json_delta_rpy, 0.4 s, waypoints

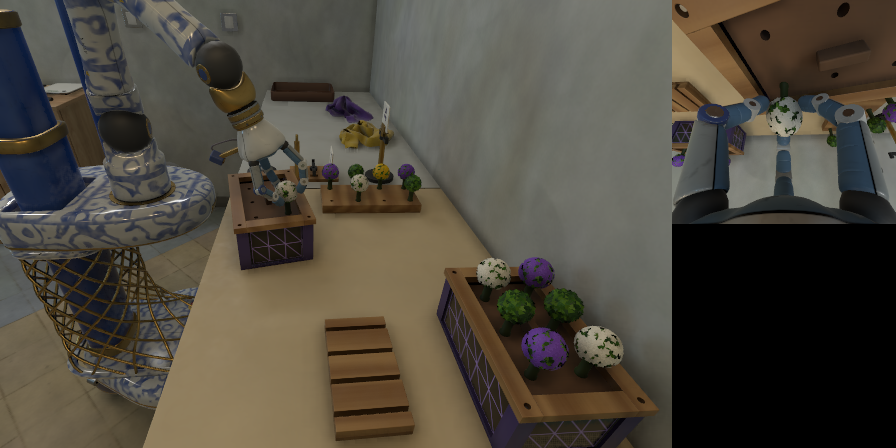R 449 -252 939, 40 -3 -91, 51 84 20, 39, tips 0 -27 146, 23 13 146, -24 13 146. Base. Camera 473 -893 1269, 10 84 -54, 99 -10 4

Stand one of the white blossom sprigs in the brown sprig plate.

{"arm": {"position": {"x": -4.1, "y": 0.6, "z": 8.2}, "grip": 0.32, "thumb": {"thumb_x": 0.0, "thumb_y": -3.9, "thumb_z": 0.0}, "index": {"index_x": 3.2, "index_y": 1.6, "index_z": 0.2}, "middle": {"middle_x": -2.4, "middle_y": 1.4, "middle_z": 0.2}}}
